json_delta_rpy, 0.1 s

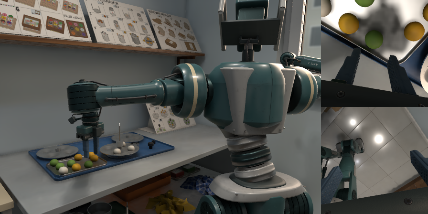R 269 -382 271, 0 0 -100, 0 -100 0, 110. L 297 523 72, 1 -1 -100, 72 -69 1, 44. Base. Camera -722 510 419, 95 -26 -15, -26 -97 2

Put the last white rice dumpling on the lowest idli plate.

{"left": {"position": {"x": -7.9, "y": 23.1, "z": -2.5}}}
